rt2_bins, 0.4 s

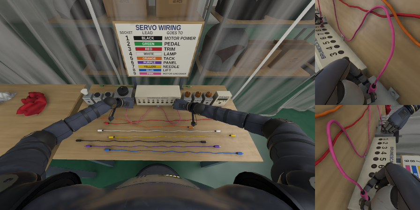R 590 -146 45, 71 0 -70, 6 100 5, 5, tips 15 32 124, 16 60 124, 7 45 63, -10 43 56, -22 42 51. L 605 225 46, 70 26 -66, -1 94 35, 2, tips 17 -33 125, 16 -55 125, 7 -45 63, -10 -43 56, -22 -41 51. Base. Head 0 54. Camera 118 0 698, 58 0 -81, 0 -100 0

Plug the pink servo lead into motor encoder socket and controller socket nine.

0 129 128 126 128 128 128 240 128 128 128 127 129 128 128 128 129 128 128 128 128 128 129 128 128 128 128 128 128 254 128 128 128 128 128 128 128 128 128 128 128 128 128 128 128 128 128 128 128 128
